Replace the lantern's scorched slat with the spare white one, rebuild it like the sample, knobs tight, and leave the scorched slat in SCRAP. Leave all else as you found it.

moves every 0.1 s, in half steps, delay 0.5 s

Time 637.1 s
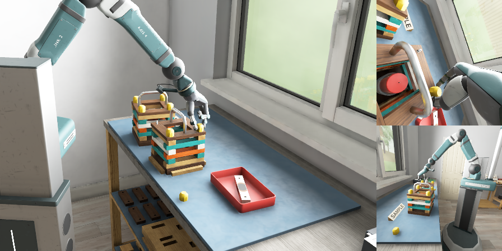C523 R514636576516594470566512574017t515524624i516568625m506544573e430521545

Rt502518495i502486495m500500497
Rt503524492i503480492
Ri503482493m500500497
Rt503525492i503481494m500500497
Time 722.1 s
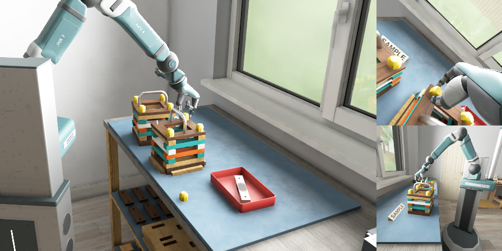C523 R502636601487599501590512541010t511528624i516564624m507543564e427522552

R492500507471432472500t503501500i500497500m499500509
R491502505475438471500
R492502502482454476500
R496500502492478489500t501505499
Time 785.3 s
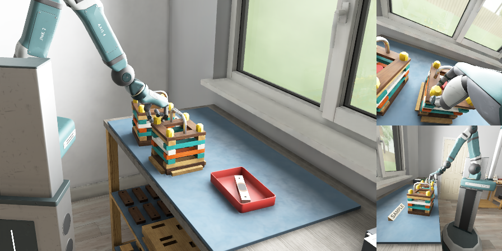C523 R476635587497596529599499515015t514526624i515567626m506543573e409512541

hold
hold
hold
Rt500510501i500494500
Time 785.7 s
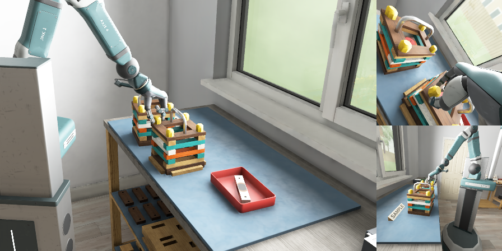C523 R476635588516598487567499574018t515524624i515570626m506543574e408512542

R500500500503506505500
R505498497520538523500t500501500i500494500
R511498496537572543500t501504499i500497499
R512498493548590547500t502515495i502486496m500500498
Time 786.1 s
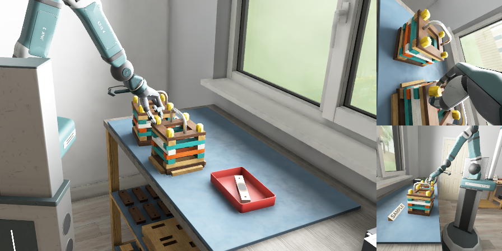C523 R476635588534592482547500588018t515524624i515570626m506544574e407511543

R508500489555594538500t502517496i502486496
R504500486565594526500t500505499i500496499m500500499
R502500487561580516500t501497501i500503501m500500501
R503498496513516502500t501495500i499505500
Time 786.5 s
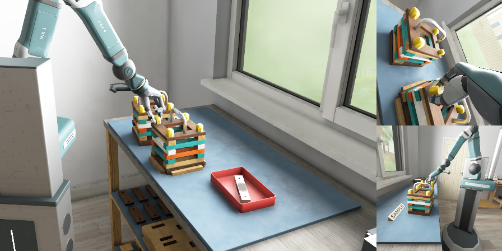C523 R475635588519597486563498577013t514527625i515566626m506544574e407511543

R501498506458448491500t502494500i500507500
R498498513437414477500
R494500510439406467500t501508500i500494500
R490500508446406456500t501508500i500491500
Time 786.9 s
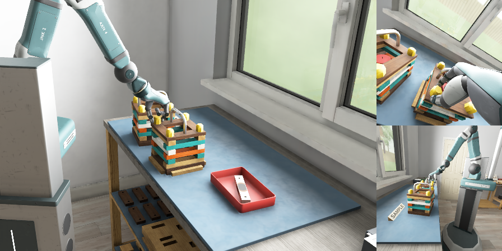C523 R476635588496596526598499519011t513528625i515565626m507544573e409512541

R488502507457420455500t501508499i500493499
R496500502491484491500t500504499i500497499
R506498499526552531500t500514496i502486496m500500499
R511496494547586545500t502525491i504475491m500500497
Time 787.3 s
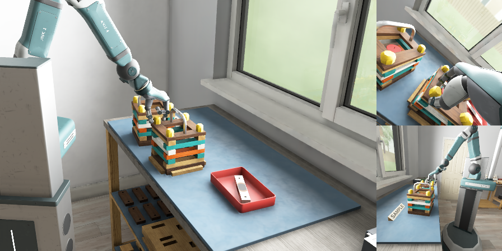C523 R476635588502600500584498554020t515522625i515571626m507544574e408512542

R509498491555596538500t502523492i503478492m500500498
R505500488565594526500t502507498i501494498m500500501
R502500487561580516500t501498500i500503500
R500498496513516502500t502496500i500506500
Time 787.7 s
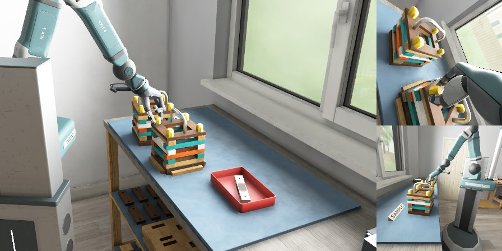C523 R476635588519597486564499577012t515528625i515566626m507544574e407512543

R501496506458448491500t502495500i500507500
R500496512438414479500
R495500512440406469500t501507500i500495500
R489502508446406456500t500507500i500489500
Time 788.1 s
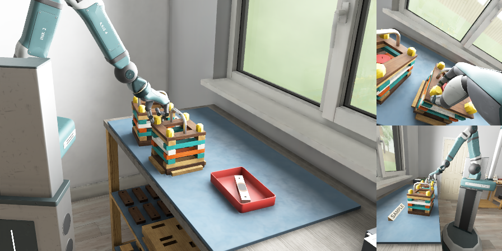C523 R476635588497596526598498519011t513528624i515564625m507544573e409512542

R488502507457418455500
R496500502492484490500t500506498i501496498
R508498498526554531500t501518494i503486494m500500498
R511498494547586545500t503529489i505476489m500500497
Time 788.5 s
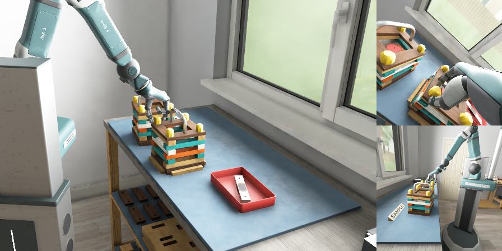C523 R476635588502600500585499553019t515523625i515571625m507544574e408512542

R507496492557594537500t503523492i503480492m500500498
R504498486565594526500t502507499i500494499m500500501
R502498487560580517500t502497501i497502501m500500502
R503496496514516504500t502495501i498505501m500500502
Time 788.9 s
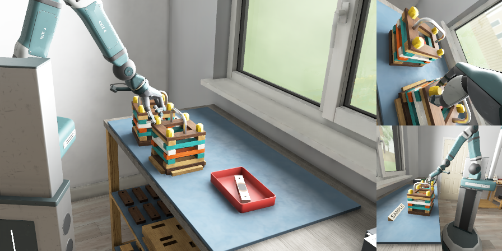C523 R476635588519597486564498577012t515528625i515565625m507544574e407512543

R501496506460448490500t502496500i499504500
R499498510437414477500
R494500510440406469500t501508500i500494500m499500501
R489502508446406456500t501507500i500495500
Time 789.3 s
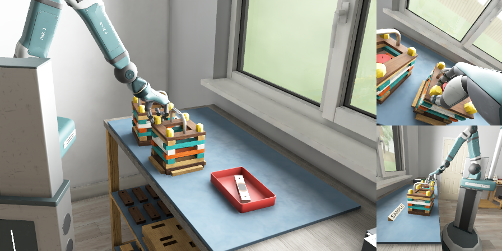C523 R476635588496597526598499519011t513528624i517565625m507544572e409512542

R488502507457420455500t500507500i500495500
R497500504492484490500t500507498i500493498
R506498499526554531500t501518494i503481494m500500497
R511498494547588545500t503528489i505472489
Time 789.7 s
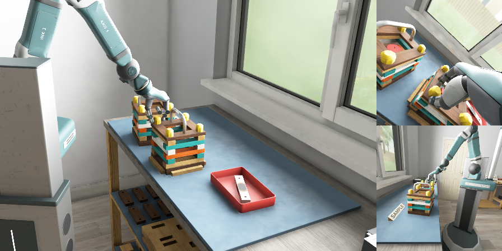C523 R476635588502600500584498554017t515524625i515569625m507544573e408512542

R509498491555594538500t503519494i503482494m500500498
R502500487563594527500t502506499i498495499m500500501
R500500488561580516500t504497501i493504500m500500503
R503498496513518502500t503496501i498505500m500500502
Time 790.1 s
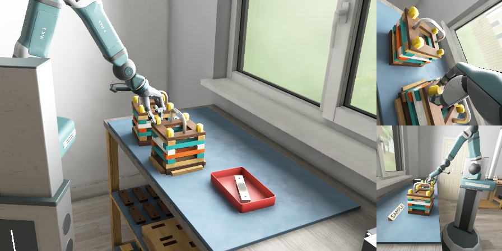C523 R476635588519597486563498577012t514528625i515566626m506544574e407512543

R501496506458448491500t503494500i499506500
R500498512437414477500
R494500510439406467500t501498500i499502500
R490502508446406456500
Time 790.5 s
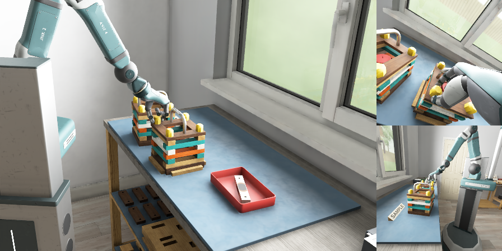C523 R476635588496597526598499519011t511528624i517565626m506544572e409512541

R488502507455414452500t500501500
R489502506473446467500i500499500
hold
hold
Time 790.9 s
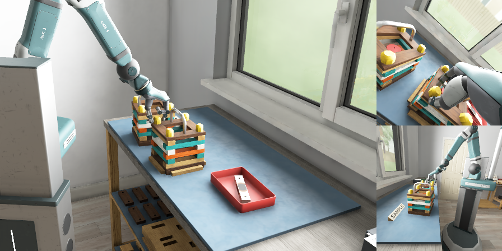C523 R476635588502600500584498554020t515523625i516571626m506544574e408512542

R500500500500500500500
hold
hold
Rt501507500i500493500
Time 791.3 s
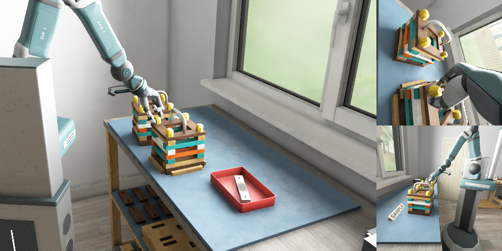C523 R475635588534592482547500588019t515523625i515570626m506544574e407511543

R501500502503506505500
R504498500519538526500t500507499i500493499m500500501
R510498497537572543500t500503499
R511498492549590544500t502514496i502486496m500500499
R508498489555594538500t502515496i502486496m500500498
R504500486564594529500t501505499i501496499m500500499
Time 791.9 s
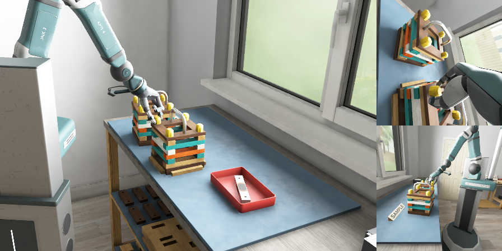C523 R475635588534592482547500588017t515524625i515569626m506544574e407511543

R501502486560580517500t500498500i499502500m500500501
R500498496513516502500t501496500i500505500
R501498506460448490500t501494500i500506500
R500498512437414477500
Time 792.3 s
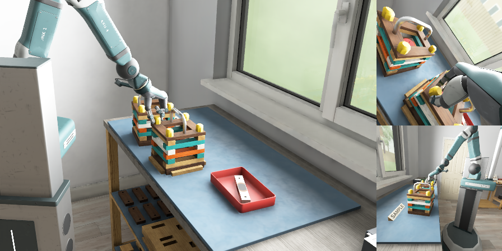C523 R476635588504600497581499559012t514527625i515565626m506543574e408512542

R495500512439404467500t501507500i500494500
R489500508446406456500t501507500i499494500
R488502507459420454500t501507500i500494500
R496500502492484490500t500502499i500497499
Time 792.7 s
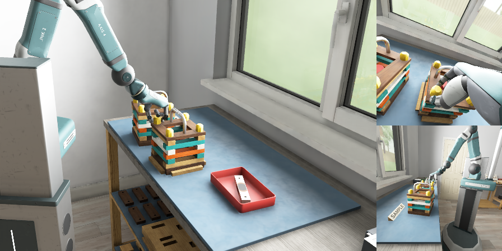C523 R476635588497596529599499516014t514526625i515567626m506544574e409512541

R508498498526552531500t501513497i502486496m500500499
R511498494547586545500t502522493i503477492m500500497
R508498489556596540500t501515496i502485496m500500498
R504500486564594529500t501505499i501497499m500500501
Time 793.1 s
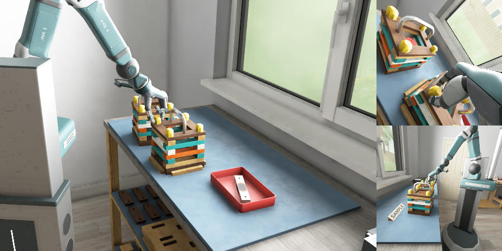C523 R476635588516598487567499574014t515526625i515566626m506544574e408512543

R499502487560580517500t500498500i500503500
R501500497513516502500t501496500i500505500
R502498508460448490500t501495500i500505500
R500498512437414477500t501496500
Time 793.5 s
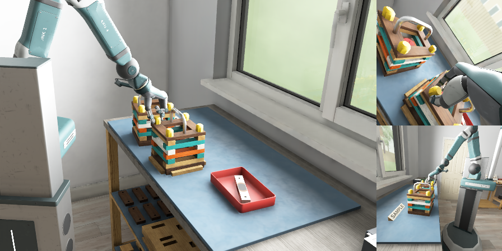C523 R476635588504600497581499559011t514527625i515564625m506544573e408512542

R494498510439406467500t501507500i500495500
R489500508446406456500t501507500i500492500
R488502507459420454500i499494500
R496500502492484490500t500502499i500498499
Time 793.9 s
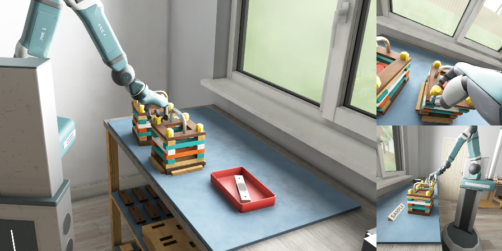C523 R476635588497596529599499516015t514526625i516567626m506544574e409512541

R508498498526552531500t501513497i502487496m500500499
R511498494547588545500t502524492i504476491m500500497
R509498491556596540500t502522493i503479493m500500498
R504500486564594529500t502507499i501495499m500500501
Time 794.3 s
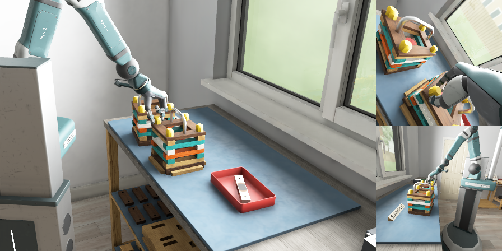C523 R476635588516598487567499574013t515527625i516566626m506544574e408512543

R499500487560580517500t502497500i499504500
R500498496513516502500t503495500i500506500
R501496506459448488500t502495500i499505500
R500498512437414477500
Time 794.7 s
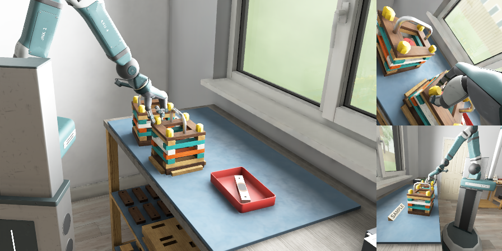C523 R476635588504600497581499559011t514528625i516564625m506544573e408512542

R495500512439406467500t501506500i500494500
R489502508446406456500i500490500
R488502507457420455500i500494500
R496500502491484491500t500502499i500498499
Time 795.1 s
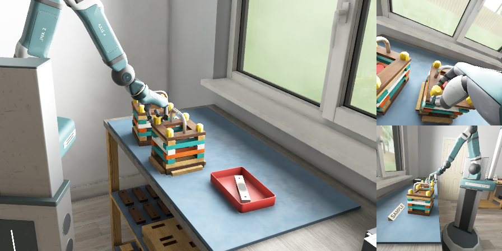C523 R476635588496596529599499515015t514526624i516567625m506544574e409512541

R508498498526552531500t500512497i502487496m500500499
R511496494547588545500t502523492i504476491m500500497
R507498492557596537500t502522493i503479492m500500498
R504498486565594526500t502507499i501494499m500500501
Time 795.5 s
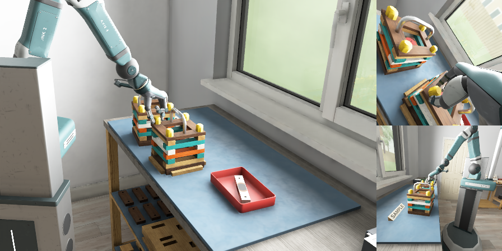C523 R476635588516598488567498574013t515527625i515566626m506544574e408512543

R501498486560580517500t502498500i500504500
R500498496511516503500t502496500i500505500
R501496506460448490500t502495500i500505500
R500496512439414476500
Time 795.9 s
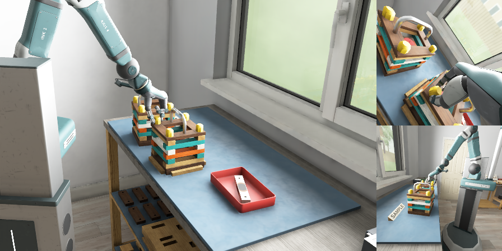C523 R476635588504600496581499559011t514528624i516564625m506544573e408512542

R494500510439406467500t500499500i500503500
R489502508446406456500i500501500
R486502508455414452500
R491502505473446467500m500500501
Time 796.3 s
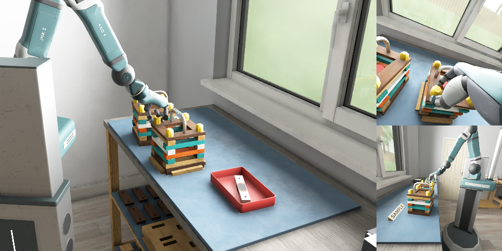C523 R476635588496596529599499516014t514526624i516567625m506544574e409512541

Ri499500500
hold
R498500501500500500500
hold
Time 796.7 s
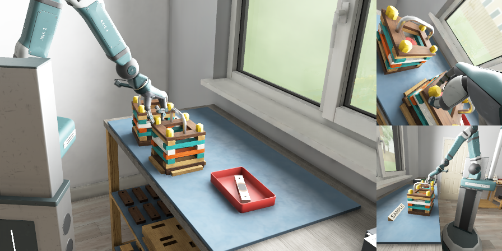C523 R476635588516598488567498574019t515523624i516570625m506544574e408512543

Rt500506500i500493500
Rt500503499i500496499
R502500499503508505500t501513497i502487497m500500498
R506498499519538526500t502523493i504479492m500500497
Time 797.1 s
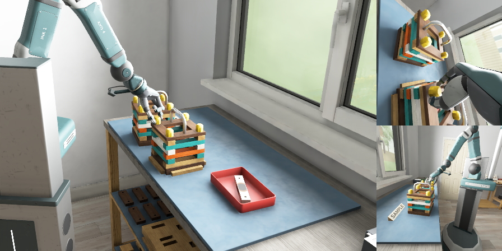C523 R475635588534592482547500588019t515523624i515570626m506544574e407512543

R511498496536572544500t503530489i505472488m500500497
R511496492549590544500i504473489m500500497
R508496489557594537500t504522493i503480493
R504498486563594527500t501507498i502493498m500500501
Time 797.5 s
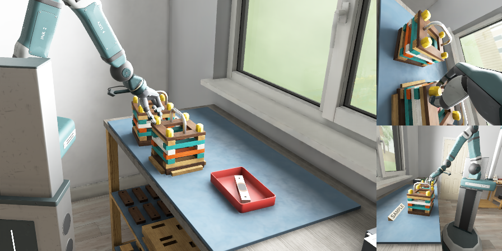C523 R475635588534592482547500588014t515526624i515567626m506544574e407512543

R501498486560580517500t500498500i501501500
R500496496513516502500t500497500i500502500
R501496506460448490500
R500498512437414477500
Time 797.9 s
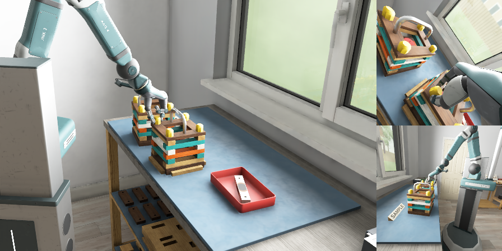C523 R476635588504600497581499559010t514529624i515563624m506544571e408512542

R495500512439406467500t502505500i499498500m500500502
R489500508446406456500t503517496i501487496m500499500
R488502507457420455500t504527492i503477492m500500497
R496500502492484490500t501518495i502484495m500500497
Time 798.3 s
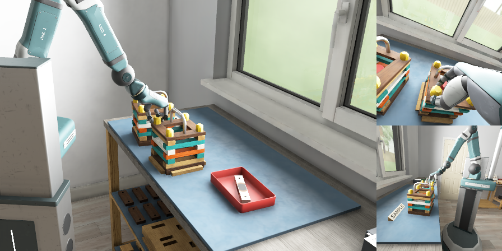C523 R476635588497596529599499516014t513526624i516566625m506544572e409512541

R506496499526552531500t500515496m500500497
R511496494547588545500t501518494i502482494m500500497
R509498491556596540500t501515496i501486496m500500498
R505500488564594529500t501505499i500496499m500500501
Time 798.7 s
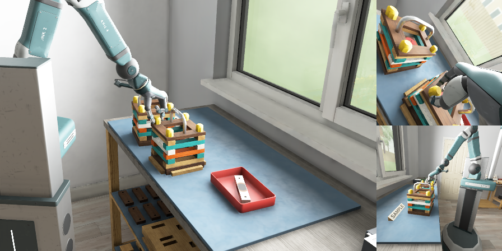C523 R476635588516598487567499574012t515527624i516565625m506544573e408512543

R502500487561580516500t501499500i500501500
R500498496513516502500t502498500i501503500
R501498506460448490500
R500498512437414477500
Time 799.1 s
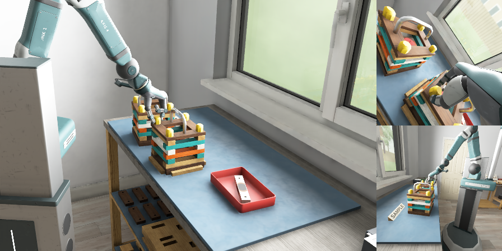C523 R476635588504600496581499559011t514528624i516564625m507544569e408512542

R494498510439404467500i499497500m500500505
R489500508446406456500t501506499i500498500m500500504
R488502507458420457500t501517496i501487497m500500501
R496502502491484491500t503527491i504477491m500500497
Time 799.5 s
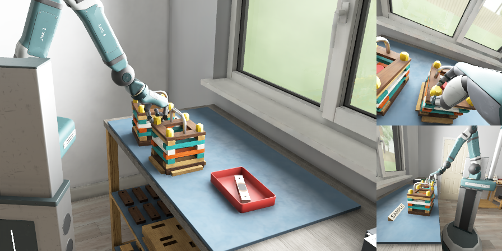C523 R476635588497596529599499516014t514527624i516567625m507544570e409512541

R508498498528552530500t503528489i504473489
R511496496549588544500t503529489i504472488m500500497
R510498492555596538500t503522493i502479493
R505498488564594529500t501507498i502493498m500500501
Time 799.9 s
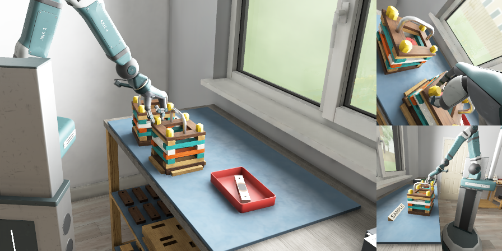C523 R476635588516598488567498574014t515526624i515567625m507543573e408512542

R502500487561580516500t500499500i501502501
R503498496513516502500i501502500
R501496506460448490500t501500500
R499496510439414476500
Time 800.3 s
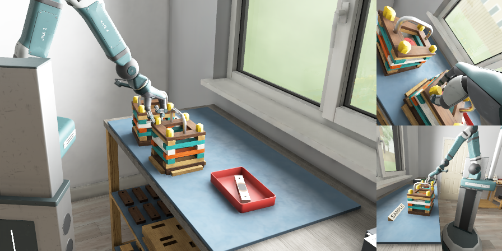C523 R475635588504600496581499559010t515529624i515565624m507543570e408512542

R494498510439406467500t501501500i498497500m499500503
R491502509446406456500t501506499i499498500
R490502508457420455500t502517495i501487496m500501500
R496500502491484491500t502528490i503477491m500500497
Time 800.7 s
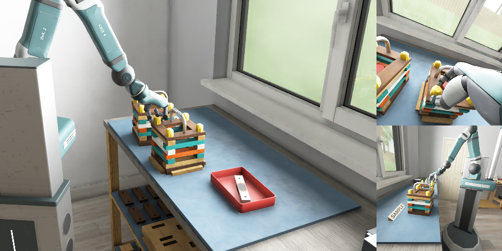C523 R476635588496596529599499516013t514527624i517567625m507543571e409512541

R506498499526552531500t502530488i504474489
R511496494547588545500i504474489m500500497
R509496491557596537500t502522493i503480493
R505498488566596528500t502508498i500493498m500500501
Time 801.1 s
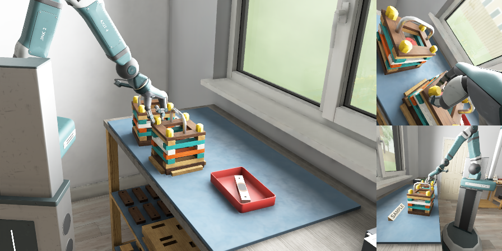C523 R476635588516598488567498574014t515526624i516566625m506543573e408512543

R502500487560580517500t502499500i500502500
R503498496513516502500t502498500i500502500
R501496506460448490500
R497496511437414477500
